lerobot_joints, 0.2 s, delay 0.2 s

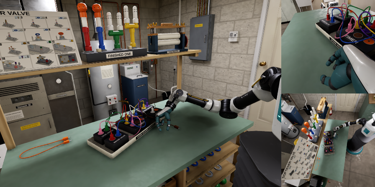R joints 19 42 96 85 -76 5, 494 -286 38, -18 65 -74, 96 27 0, 16, tips 15 25 124, 15 68 126, 7 44 74, -10 40 66, -22 39 59. Torso joints 326. Base. Camera 427 539 547, 22 -92 -32, -98 -21 -6
{"j1.pos": 19.2, "j2.pos": 41.9, "j3.pos": 95.5, "j4.pos": 84.9, "j5.pos": -75.9, "j6.pos": 5.2, "grip.pos": 16, "thumb_x.pos": 15.2, "thumb_y.pos": 25.4, "thumb_z.pos": 124.2, "index_x.pos": 15.1, "index_y.pos": 68.2, "index_z.pos": 125.6, "middle_x.pos": 6.6, "middle_y.pos": 43.8, "middle_z.pos": 74.3, "ring_x.pos": -9.8, "ring_y.pos": 40.3, "ring_z.pos": 66.1, "little_x.pos": -21.5, "little_y.pos": 39.2, "little_z.pos": 59.3, "t1.pos": 326.4, "forward.pos": 0.0, "left.pos": 0.0, "turn_left.pos": 0.0}

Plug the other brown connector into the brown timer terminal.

{"j1.pos": 23.6, "j2.pos": 49.3, "j3.pos": 95.4, "j4.pos": 89.0, "j5.pos": -86.5, "j6.pos": -14.8, "grip.pos": 16, "thumb_x.pos": 15.1, "thumb_y.pos": 25.8, "thumb_z.pos": 124.7, "index_x.pos": 15.4, "index_y.pos": 68.2, "index_z.pos": 125.8, "middle_x.pos": 6.6, "middle_y.pos": 43.8, "middle_z.pos": 74.3, "ring_x.pos": -9.8, "ring_y.pos": 40.3, "ring_z.pos": 65.6, "little_x.pos": -21.3, "little_y.pos": 38.7, "little_z.pos": 59.5, "t1.pos": 326.4, "forward.pos": 0.0, "left.pos": 0.0, "turn_left.pos": 0.0}
